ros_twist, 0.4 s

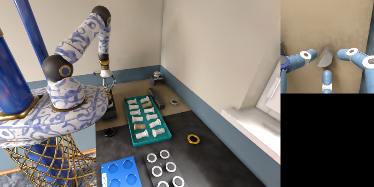R 196 428 813, 0 0 -100, 43 90 0, 40, tips 0 -28 146, 24 14 147, -24 14 146. Base. Camera 330 -597 1354, 10 84 -53, 99 -13 -3

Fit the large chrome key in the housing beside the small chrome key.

twist: {linear: {x: 0.000, y: 0.000, z: -0.007}, angular: {x: 0.00, y: 0.00, z: 0.00}}
gripper: {position: 0.034}
thumb: {thumb_x: 0.000, thumb_y: 0.013, thumb_z: 0.000}
index: {index_x: -0.010, index_y: -0.005, index_z: 0.000}
middle: {middle_x: 0.010, middle_y: -0.005, middle_z: 0.000}
cmd_vel: {linear: {x: 0.000, y: 0.000}, angular: {z: 0.000}}
